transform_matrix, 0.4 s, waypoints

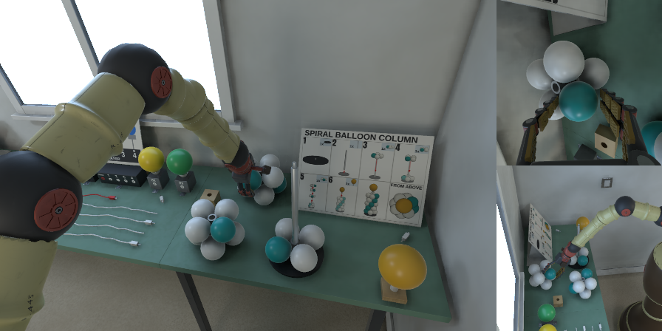R 807 262 112, 48 29 -83, -76 -34 -56, 89. Camera 192 -329 822, 57 56 -60, 63 -77 -10
matrix: 0.438 -0.757 0.485 0.807 -0.897 -0.335 0.286 0.262 -0.054 -0.561 -0.826 0.112; gripper: 0.089

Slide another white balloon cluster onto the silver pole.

matrix: 0.438 -0.756 0.487 0.807 -0.897 -0.335 0.287 0.262 -0.054 -0.563 -0.825 0.113
